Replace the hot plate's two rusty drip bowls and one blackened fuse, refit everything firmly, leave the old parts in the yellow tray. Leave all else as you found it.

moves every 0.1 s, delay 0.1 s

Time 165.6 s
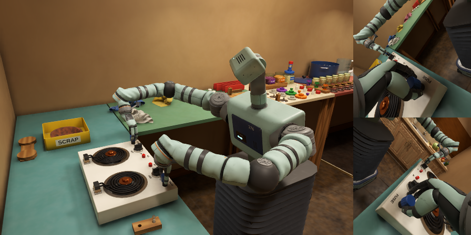C522 R448643537500600500539500408027t512519604i521560606m502558605e492602603 L490645455500600500528500404028t512482604i520441605m504441605e559605402

R502499500500551500500t500497500 L502498499500449501500t500502500m501497500
R502499500500553500500m502501500 L502497500500448501500
R501499500499554500500 L501498500501447500500
R501499499499553500500t501500500 L501498500501447500500
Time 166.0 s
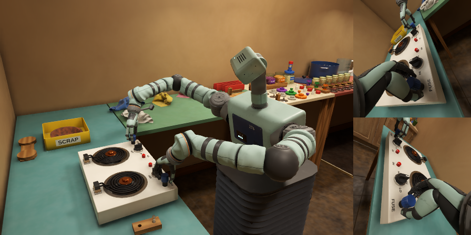C522 R448644538500600501453501412035t512516604i520563606m505562605e503594615 L491645455500600500592500460034t512484604i520438605m505437605e568589399

R501499498500552500500 L501498500500447500500
R501498499500554501500 L500498499500446501500
R501498500500554501500 L500498499500446501500
R501498500500554501500 L501497499499446500500
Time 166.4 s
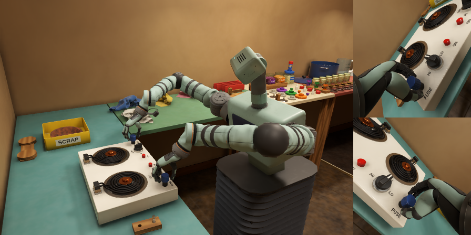C522 R448644537501600500404501473035t513516604i520563606m505562605e501593612 L491645454500600501592500539034t512484604i520438605m505437605e560577410

R501498499500554500500 L501497500499446500500
R501498499501554500500i500499500m500499500 L501497500499446500500t500499500i500501500
R501498499502546500500t500505500i500494500m500495500e477493461 L501497500499453500500t500494500i500505500m500505500
R501498499502535501500 L502497500499464499500
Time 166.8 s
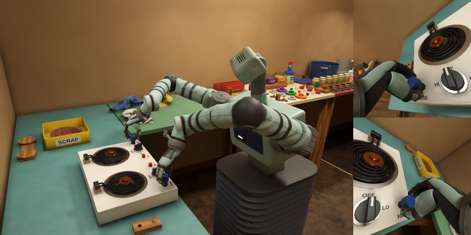C522 R448644537500600499412501548032t513517604i520561606m505561605e491592598 L490644454499600500538500592031t512483604i520439605m505438605e551568431

R502498499501522501500i500494500m500495500 L502498501500479499500i500505500m500505500
R502498500501509500500t500499500i500499500m500499500 L502498501500492500500t500501500i500504500m500505500
R502498500501495499500t501508498i500496498m500496498 L502499500500505500500t501491498i499504499m500503499
R502498499500482500500t502521494i499490497m500491496 L501499500500518500500t502479493i498510497m499508496
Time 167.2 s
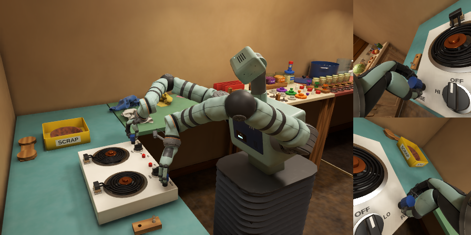C522 R448643537500600500422500563025t513519604i520557606m505557605e489590593 L490644454499600500521500598024t512480604i520443606m505443605e549567437

R502499500500468500500t503532487i498483494m499485493 L502499500500532500500t504468487i498515495m499513494
R502498500500455500500 L502499500500545500500t504470487i498515494
R501498500500448500500m500486494 L501499500500551500500t503470487i498517494m500514494
R501498500500446500500i498484494 L501498500500553500500
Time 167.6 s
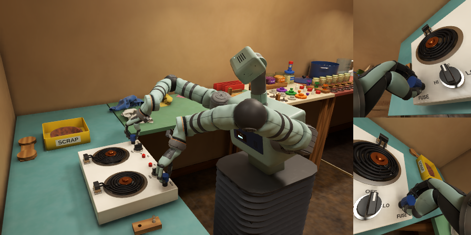C522 R448644537501600500400501504019t513523604i520555605m504555604e496594607 L490645455500600500576500565019t512476604i520444605m504444604e556572418

R501498500500446500500 L501498500500554500500
R502498500499446500500t503527489i497485495m500486494 L502499499500554500500t505473488i497516495m500514494
R502498501499446500500t503525491i497487496m499487495 L502499499500553500500t505475490i497513496m500513495
R501498501499447500500t503522492i497488496m499488495 L502499500500553500500t505479493i497511497m500510497
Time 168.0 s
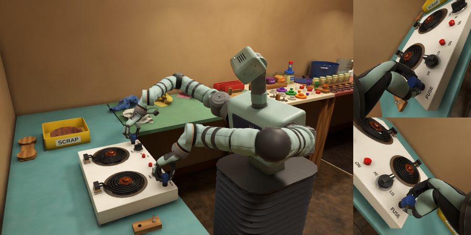C522 R448643537501600501430501429020t512523604i520555605m505556605e504593616 L490645454500600499599500489019t511476604i521444605m505444605e566585401

R501498501499447500500t503520493i498488496 L502499500501553500500t504482494i498510497m500508497
R500498500499447500500t502518494m501490496e482514483 L501499500501553500500t503484495i498509497m500508497
R501498500499446500500t501517495i499489497 L501499500500554500500t502487496m500507497
R501498500499446500500m500491497 L502499501500554500500i499509498
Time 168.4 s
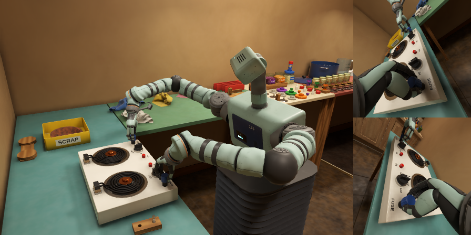C522 R448643537500600501492501400020t514523604i520555605m505555605e500597613 L490645454500600500569500427020t512476604i520443605m505444605e568594397

R501498500499453500500t501509498i499495499m500495499 L502499501500547501500t501494499i500505499m500503499
R502498500500465500500t501500500i499500500m499500500 L502498501500536501500t500499500i501500500m500500501
R502498500501479500500t500499500i499501500m499501500 L503498501500522500500t500501500i500499500m500499500
R501498500501491500500t500499500i500501500m500501500 Li499498500m500498500
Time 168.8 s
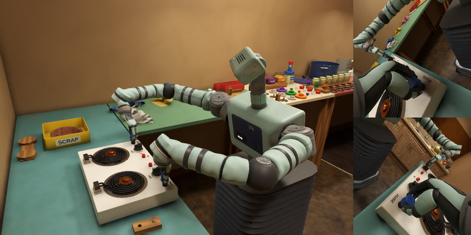C522 R448643537500600500555500416023t514521604i520557606m504556605e490604600 L490644454500600501510501400023t512479604i521443605m505443605e558605404

R502498500500505500500t499498500i500502500m500502500 L502499500500494500500t500501500i499497500m500497500e502497499
R502498500500518500500t499497500i500503500m500503500 L502499500500482500500t500502500i500496500m500496500
R502499500500532500500t499495500i500505500m500506500 L502498500499468500500t501505500i500496500m500496500
R502499500500545500500i500503500m501504500 L502499500499455500500t501505500
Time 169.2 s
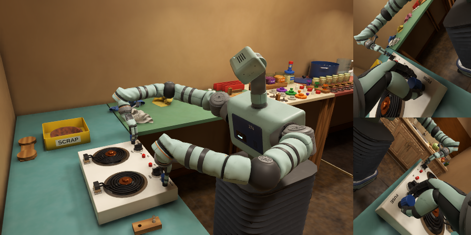C522 R448643537500600500532500405030t513518604i520561606m504560605e494602605 L490645455500600500535500406030t512481604i520439605m505439605e562602400

R502498500500552500500 L501498499500449501500t501503500
R502498500500553501500 L502498499501448501500
R501498500500553501500 L502498500501447500500
R501498499499553500500 L501499500501447500500
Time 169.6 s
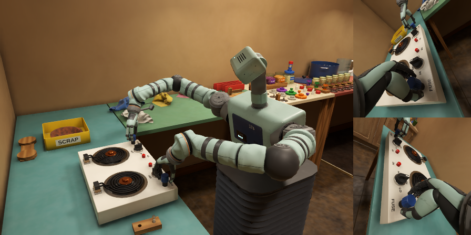C522 R448644537500600501463501407034t513516604i520562606m505562605e501596614 L491645454500600500587499451034t513484604i520438605m505438605e568592398

R501498499499553500500 L500499500500447501500e485470524
R501498499500553500500 L500498500500446501500
R501498499500554501500e483500481 L500497500500446500500
R500497499500554501500 L500498500499446500500
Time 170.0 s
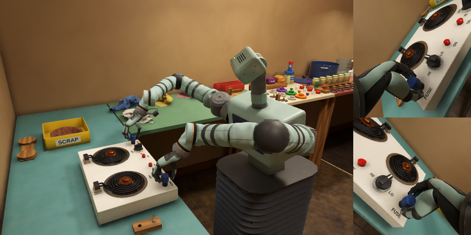C522 R448644537501600500404501472034t513516604i520562606m505562605e501593612 L491645455500600502592499539034t513484604i520438605m505438605e561575411

R501497500500554501500 L501498499499446500500
R501498500501554500500t500501500i500498500 L501498499499446500500t500499500i500501500
R501498499502547500500t500505500i500494500m500495500 L502497500499453499500t500495500i500505500m501505500
R502497499502535501500 L502497501499464499500
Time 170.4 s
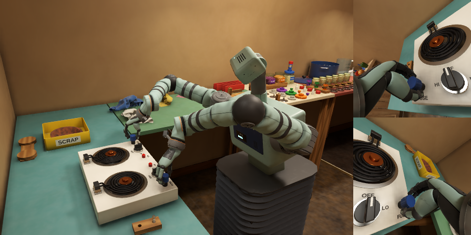C522 R448644537500600499412501548031t513517604i520560606m505561605e491592598 L490645454499600501538499592031t513483604i520439605m505439605e551567432

R502497499501521501500t500505500i500495500m500495500 L502498501499478500500t500495500i500505500m500505500
R502497499501509500500t500501500i500499500m500500499 L502498501t500496500i500504500m500504500
Rt501510497i499495498m500496498 Lt500499500i500501500m500501500
Rt502523493i498489496m500491496 Lt501487497i499507498m500506498
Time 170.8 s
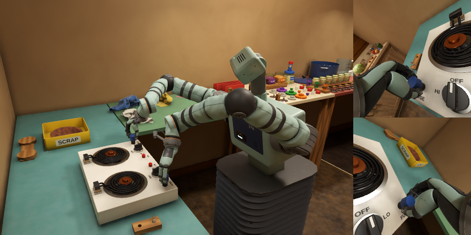C522 R448643537500600500423500564025t512519604i520556606m505557605e489591593 L490644455499600500519500598024t513479605i520443606m506443606e549566438

Rt503531488i498484494m499487495 Lt502475491i498513496m499512495
Lt503469487i498516494m499515493
Rt504531487i498483494m499487495 Lt504471488
R501498500500493500500 L501498499500507500500t503478492i498514496m500512496
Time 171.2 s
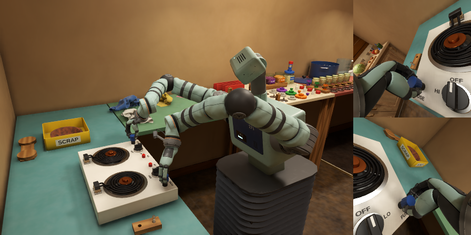C522 R448643537500600500423500564019t512522604i520554605m504554604e489591593 L491645455499600500520500598020t512477604i520444605m505445605e549566438

R501498500500482500500t504530487 L501498499500518500500t503479493i498512497m500511497
R502499500500468500500t504528489i497485495m500489496 L501499500500531500500t503480494m500509497
R502499500500456500500t504525491i497487496m501490496 L501499500500544500500t502483495i498510498m499508497
R502499500500449500500t503522493i498488497m501491497 L502499500500551500500t502486496i499508498m499507497
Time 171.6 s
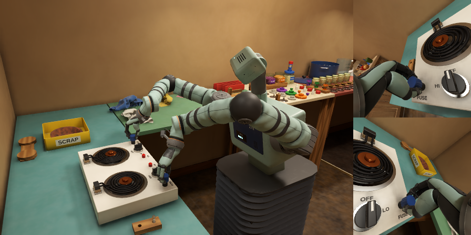C522 R448643537500600500406500533019t512523604i520555605m504555604e491593599 L490645454500600500553500585020t512477604i520444606m506444605e551567431

R501499500500446500500t502519494i499489497m500492497 L502499500500553500500t502488497m500506498
R502499500499445500500t501516495i499490497m500493497 L501499500500553500500t502490498i499507498m500506498
R502499501499445500500t501514496i498492497m500495498 L501499500501554500500t502489497i499508497
R501499501500446500500t501511497 L502499500501554500500i499508498
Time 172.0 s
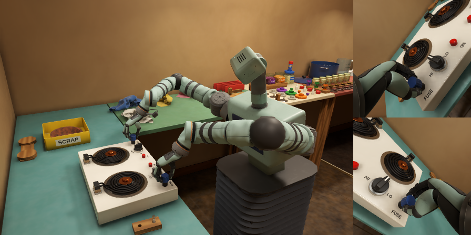C522 R448643537501600501417501445020t513523604i521555605m505555604e503593615 L490645454500600500600500509021t512478604i520444605m505444605e564580405

R501499500499447500500t501514496i498490497m500493498 L502499500500553500500i499507498
R501498501499447500500t502520494i498487497m500491497e490509492 L502499501500553500500t503484495i498511497m500509496
R501498501499446500500t503527490i498484495m500488495 L502499501500553500500t503481494i498513497m500511496
R501499500499446500500t503527489i497483494m500487495 L502499500500554500500t503480493i498513496
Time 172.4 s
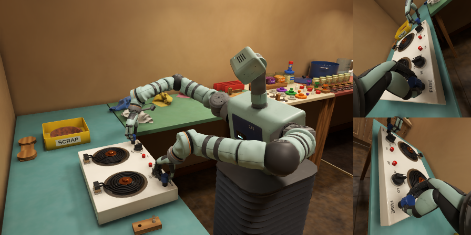C522 R448643537500600501472501404020t513523604i520556606m505555604e502595615 L490645454500600499582500443021t513477604i520443606m505444605e568589398

R501499500499446500500t502524491i497485494m500488495 L502499501500554500500
R502498500500453500500t501512497i499493498m500494498 L502499501501547500500t501490497i499506498m500505498
R502498500500464500500t500499500i501500500m499500500 L503499501501536500500t500501500i500499500m500499500
R502498500500478500500t500499500i500501500m500501500 L503498501500522501500
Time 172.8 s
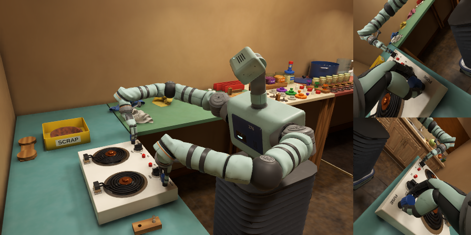C522 R448643537500600500549500413021t513522604i521556606m505556604e491604601 L490645454500600501516501401022t512478604i519443605m505444605e559603403

R502499500500491501500t500499500i500502500m500502500 Lt500501500i500498500m500498500
R502499500500505501500t500498500i499502500m500502500e501496501 L502499500499494500500t500501500i500498500m500498500
R502498500500518500500t500497500i500503500m500503500 L502499500499482500500t500502500i500496500m500496500
R502498500500532500500t500495500i500505500m500505500 L502498500500468500500t501504500i500496500m500495500e517487487
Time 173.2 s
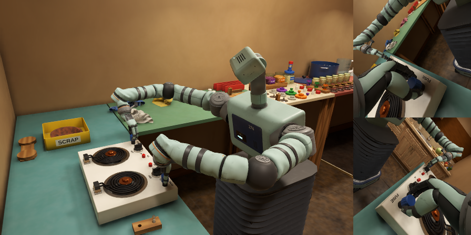C522 R448643537500600500549500413026t513520604i521559606m505558605e491603601 L490645454499600500517500401027t512480604i519441606m505442605e558604403

R502498500500545500500t499496500 L502498499500455500500t501504500
R502498500500552500500 L502498499500449500500
R501498500500553500500 L502498500501447501500t500501500i501499500
R501498500500553500500i499500499 L501498500501447501500
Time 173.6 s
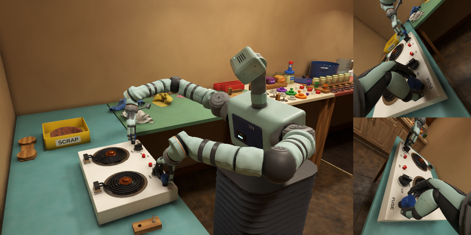C522 R448643537500600501483501402034t513516604i521563606m505562605e499598612 L491645454500600499575499434034t513484604i519438606m505437605e567594398

R501498499499552501500 L501499500501449500500
R501499499499551501500m500500501 L500499500500449500500
R501498499500552500500 L500498500500447500500
R501497499500553500500 L500498500500446501500
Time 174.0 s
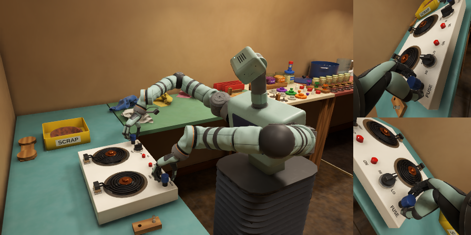C522 R448644537501600501418501443034t513516604i520563605m505563605e504593616 L491645455501600501600499507035t513484604i520437606m505437605e566580404

R500497500500554501500i500500501 L500498499499446500500e474472547
R500498500500554501500 L501498499499446500500
R501498499501554501500 L501497500499446500500
R502498499501548500500t500505500i500495500m500494500e477492461 L501497500499452499500t500495500i500506500m500505500
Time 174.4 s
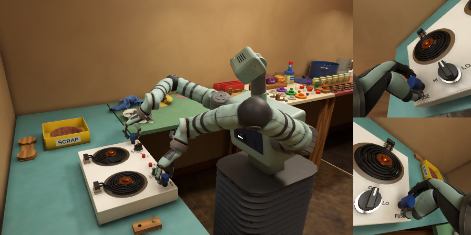C522 R448643537501600499402501521035t513516604i520563606m505563606e496594606 L490645454499600501563499578035t513484604i520437606m505437605e556568423

R502497499502536500500i500494499 L502498501499463499500
R502497499502523500500i500494499m500494499 L502498501499477500500t500495500i500506500m500505500
R502498499501510500500t500499500i500499500m500499499 Lt500496500i500504500m500505500
R502498499500496500500t501507499i500497500m500497499 L502498500500504500500t499500500i500502500m500501500
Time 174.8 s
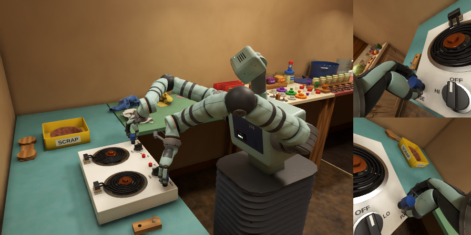C522 R448643537500600500423500564025t512519604i520557605m505557605e489590593 L490645454499600500519500598024t513479605i520443606m505443606e549564440

R501498500500483500500t502518495i499493498m500492497 L502499500500517500500t501488497i499507498m500505498
R502498500500470500500t502523493i499490497m500490496 L502499500500531500500t502476492i498513496m500511495
R502498500500457500500t502523492i499490497m500490496 L502499500500544500500t503469487i497517494m499515493
R501498500500449500500t502525491i498488496m499489495 L501498500500551500500
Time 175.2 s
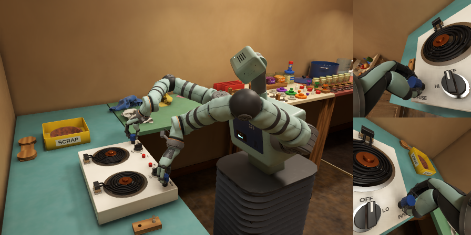C522 R448643537501600500403501526020t513522604i520556605m505555604e494593603 L490645455500600500560500580020t513477604i520444605m505444605e554566428

R501498500499446500500t503527489i498486495m499487494 L502498500500553500500t503470487i497518493m500516493
R502498500499445500500t503528488 L502499499500553500500t503472488i498517494m501515494
R502498500499446501500 L502499499500554500500t503475491i498516495m500514495
R501498500499447501500 L502498500500553500500t503479493i498513496m499511496
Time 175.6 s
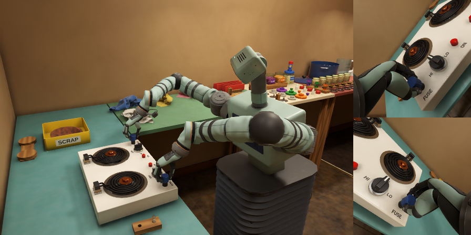C522 R448643537501600501415501447019t513523604i520556605m504555604e503593615 L490645454500600499599500512019t512476604i521445605m505444605e564577407

R501497500499448501500t502526489 L502498500501552500500t503484495i498510497m500509497
R501497500499449500500 L501499499501551500500t502491498i499507498m501506498
R501497500500449500500 L501499499501551501500t502493498i499506498m501505498
R501497500499449500500t502524491m501488495 L502499500500551501500t502494499i499505499m500504499
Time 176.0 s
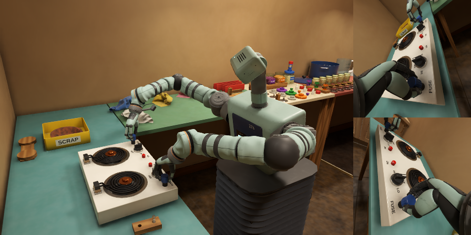C522 R448643537500600501468501405019t513524604i520556605m504555604e503595615 L490645454501600499584499446021t512477604i521444605m505444605e568586399

R501498500499448500500e473519471 L502499500500553500500t502492498i499506498m500505498
R501498499500451500500t501515495i499492498m500492497 L502499500500550500500t501494499i499504499m500503499
R502497499500461500500t500503500i500499500m499498500 L502498500501540501500t500499500i500501500m500501500
R502497500500474501500t500499500i500501500m499501500 L503498500500526500500t500501500i500499500m500499500
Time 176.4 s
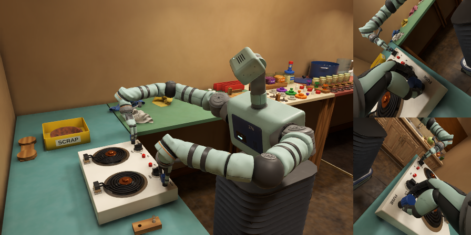C522 R448643537500600500541499409021t514523604i521556605m505555604e493602605 L490645454500600500525500403022t513478604i520444605m505444605e561600401

R502498500501487501500i500501500m499502500 L503499501500512500500t499501500i500499500m500498500
R502498500501501500500t500499500i500502500 L502499501500499500500t500502500i500498500m500498500
R502498500500515500500t500498500i500502500m500502500 L502498500500485500500t500502500i500497500m500497500
R502498500500528500500t500495500i499504500m501505500 L502498499499472500500t500505500i500495500m500495500
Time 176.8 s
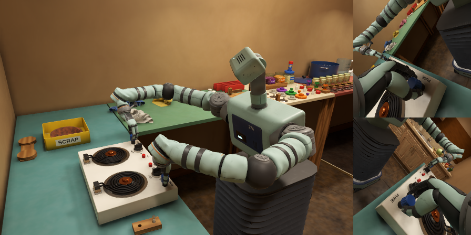C522 R448643537500600500547500412026t513520604i521559605m504558605e491604602 L490645455500600500518500402027t512481605i521442606m505441606e559602402

R502498500501541500500t499495500e518487525 L502498499499459500500t500504500e520480487
R502498500500549500500 L502499500500450501500t500502500
R502498500499551500500t500499500 L502498500501449501500
R501499500500551500500 L501498500501450501500
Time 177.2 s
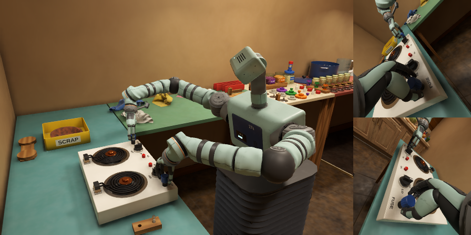C522 R448643537500600501490501401034t513516604i520562605m505562605e498599611 L491645454500600499571499430034t512484605i521438606m505437605e566594398

R501498500500551500500m501500500 L501498500500449500500i499500500
R501499499500551501500 L501499500501449500500
R501499499500552501500 L500498500500448501500
R501497499499553501500 L500498500500446501500e476474537
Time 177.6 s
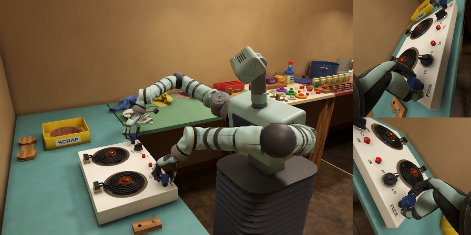C522 R448643537501600501423501437034t513516604i520563605m506562605e504593616 L491645455501600501600499499034t512484605i520438606m505437606e567579403

R501497500500554501500 L501498500500446500500
R500498500500554500500 L501498500499446500500
R500498500500554500500e473499463 L501498499499446500500e483489532
R501498499501551500500t500503500i500497500m500497500 L501498500499449499500t501496500i500504500m500504500e479487554
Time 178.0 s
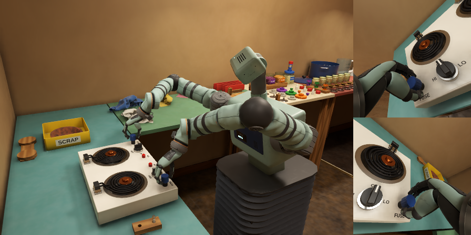C522 R448643537501600498403501523034t513516604i520563605m506562605e494593604 L490645454499600501561500579034t512484605i520438606m505437606e554568425

R502497498502541501500t500504500i500495500m500496500 L502499500499459499500t501494500i500505500m500505500
R502496500502529501500t500504500m500496500 L502496501499471500500i500506500m500505500
R502497500501515500500t500504500i500495500m500496500 L503498502499485499500t500495500i500506500m500506500
Rt500499500i501500500m500501500 Lt500500499i500501500m500505500
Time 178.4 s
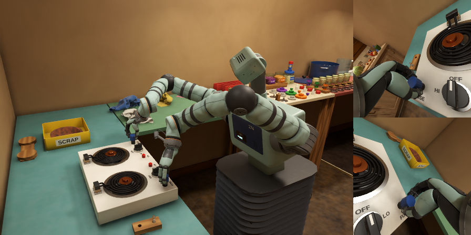C522 R448643537500600499423500564026t513519604i520557605m506558605e489590593 L490645455500600500520500598024t513479605i520442606m505443606e549564441

Rt500508498i500497499m500498499 L501498500500499500500t500501500
R502498500501500500500t501519495i499492498m499493498 Lt501487496i499509497m500506497
Rt502524492i498489497m499490496 Lt502475492i498515496m500511495
Rt501518494i499492497m500492497 Lm500511495
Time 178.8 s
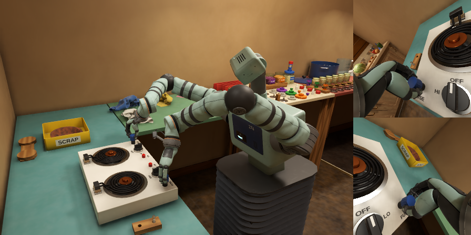C522 R448643537500600500423500564021t513522604i520555605m505556604e489590593 L490645454500600500519500598020t512477604i520444606m505445605e549564441

Rt502521493i499490497m500491497
Rt502524491i498489496m500490496
R501498500500498500500t502528488i498487496m499488495 L502498500500503500500
R501498500500488500500 L502499500500513500500t503478492
R501498501500475500500t503531487i498484495m499485494 L502499500500524500500
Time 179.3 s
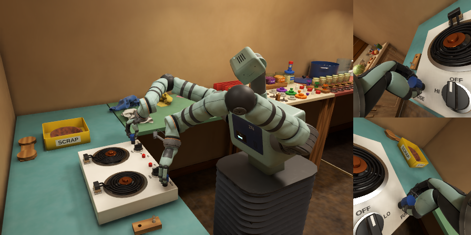C522 R448643537500600500418500558020t513523604i520555605m505556604e490591595 L490645454500600500528500596020t513477604i520444606m505445605e550564439

R501498501499461500500 L502499500500537500500
R501499501499451500500 L501499500500548500500t502475491i498515495m499512495
R501499501500447500500t502529488i498485495m501487495 L501499500500552500500t503472489i498517494m499513494
R501499500500446500500t502525491i498487496m501489496 L502499500501552500500t504469487i497518493m500515493
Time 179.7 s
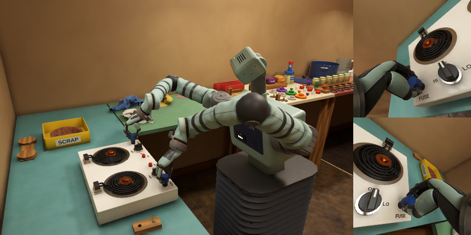C522 R448643537501600500400501504019t513523604i520555605m504555604e495594605 L490645455500600500575500566019t513476604i520444606m504445605e555566426

R501499501500445500500t501522492i498488496m501490496 L502499500501552500500i497518493
R502499501500445501500t502520494i497490497m500491497 L501499500500550500500
R501498501499446501500t502517495i498492498m500492497 L501498500500540500500
R501499501499447500500t503515496 L501498501500528501500
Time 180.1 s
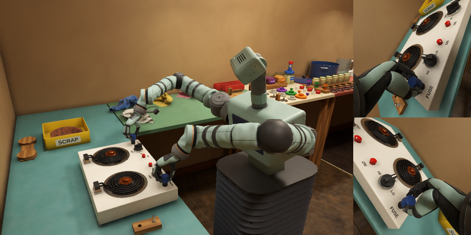C522 R448643537500600501429501429020t511523604i520555605m505556605e504593615 L490645454500600500600500496019t514476604i521444606m505445605e565577406

R500499501499447500500i498493498m500492498 L501498501500515501500
R500498501499446500500i498492498
R501498500499446500500t502518494i498491497m499492497 Lt501470486
R501499500499449500500e473517467
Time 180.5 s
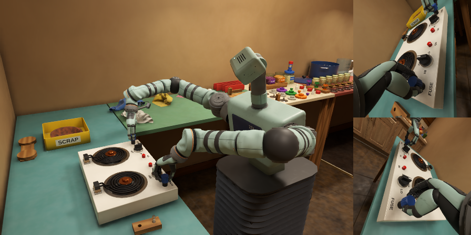C522 R448643537500600501503501400021t513522604i520555605m506556605e499599612 L490645454499600500597501477019t515477604i521444606m505446605e568581402

R501499500500458500500t501517495
R501498500500471500500t502521493i498489496m500490496
R502497500500485500500t502524492i498487496m500489496
R502496501500497501500t502524491 Lt500470486
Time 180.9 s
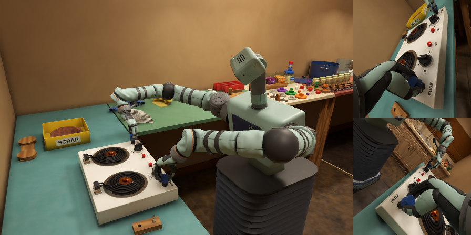C522 R448642537500600500556499417020t513523604i520555605m505555605e490604600 L490645454499600500597501477019t515477604i520444606m505446605e568581402

R501495501500508500500
R501495500500515500500t501516495i499492497m500492497
R501496500500518500500t502514496i499492498m500493497
R502497501500516500500t502513497i499493498
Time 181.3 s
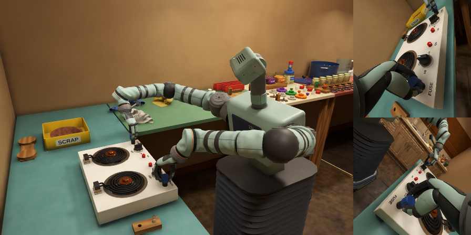C522 R448641537500600500542500409020t512522604i520555605m505556605e491603602 L490645454499600500597501477019t515477604i520444606m505446605e568581402

R502498501500509500500 Lt499470486
Rm501494498
Rt501514496
hold
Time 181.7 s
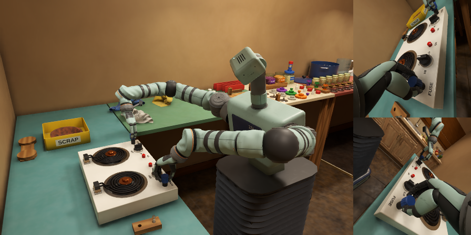C522 R448641537500600500531500405021t513522604i520555605m506556605e494602605 L490645454499600500597501477019t515477604i520444606m505446605e568581402

hold
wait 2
R501499501
Lt498470486m500513494
hold
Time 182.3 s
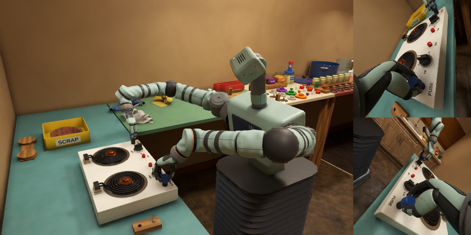C522 R448641537500600500532500405021t513522604i520555605m506556605e494602605 L490645454499600500597501477019t515477604i520444606m505446605e568581402

hold
L502498502500507499500
L502498502500514499500
L502499502500522500500
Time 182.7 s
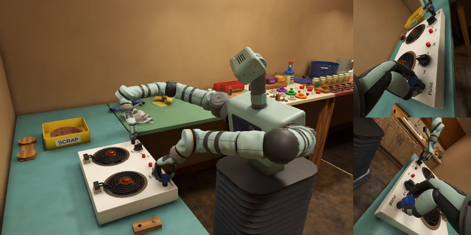C522 R448641537500600500532500405021t513522604i520555605m506556605e494602605 L490645454499600500595501468019t516476604i520444606m505446605e568582401

L502498502500528500500
Rt502515496m499493497 L503498503500525500500t494470486
L503498504500518500500
L504498504500511499500t489470487i498520493
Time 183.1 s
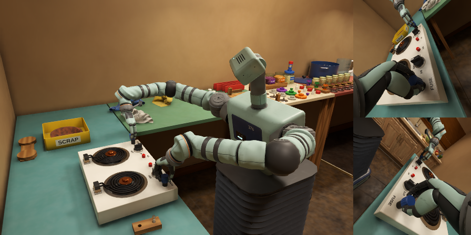C522 R448641537500600500532500405021t513522604i520555605m505556605e494602605 L490645453499600500581501441018t521476603i520443606m504448605e569588398

hold
Lt486471486m501510495
Rt502516495i498492497m500493497
L502498501500500500500t484471486
